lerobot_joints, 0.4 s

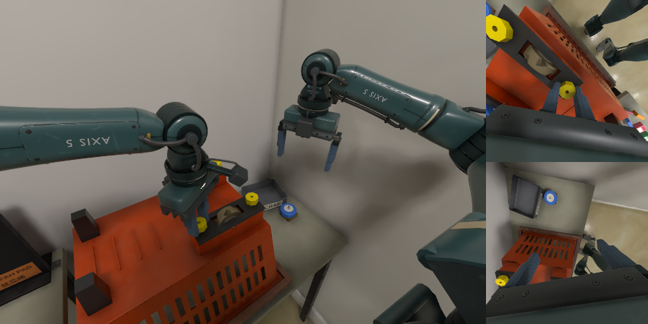R joints 87 70 -71 101 -88 106 -88, 432 -380 365, 0 0 -100, -87 -49 0, 110. L joints 108 -2 -103 85 -71 78 122, 400 -94 316, 0 -1 -100, -63 78 -1, 27. Torso joints 414. Base. Camera 108 -41 659, 73 -38 -57, -46 -89 0
{"right_j1.pos": 86.9, "right_j2.pos": 69.7, "right_j3.pos": -70.7, "right_j4.pos": 100.8, "right_j5.pos": -87.7, "right_j6.pos": 106.3, "right_j7.pos": -88.2, "right_grip.pos": 100, "left_j1.pos": 107.8, "left_j2.pos": -2.1, "left_j3.pos": -103.2, "left_j4.pos": 85.4, "left_j5.pos": -71.0, "left_j6.pos": 78.0, "left_j7.pos": 122.4, "left_grip.pos": 24, "t1.pos": 413.6, "forward.pos": 0.0, "left.pos": 0.0, "turn_left.pos": 0.0}

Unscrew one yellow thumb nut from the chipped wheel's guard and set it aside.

{"right_j1.pos": 86.9, "right_j2.pos": 69.6, "right_j3.pos": -70.7, "right_j4.pos": 100.8, "right_j5.pos": -87.7, "right_j6.pos": 106.3, "right_j7.pos": -88.2, "right_grip.pos": 100, "left_j1.pos": 110.9, "left_j2.pos": -2.8, "left_j3.pos": -106.5, "left_j4.pos": 85.5, "left_j5.pos": -67.2, "left_j6.pos": 74.8, "left_j7.pos": 161.5, "left_grip.pos": 33, "t1.pos": 413.7, "forward.pos": -0.2, "left.pos": -0.1, "turn_left.pos": 0.0}
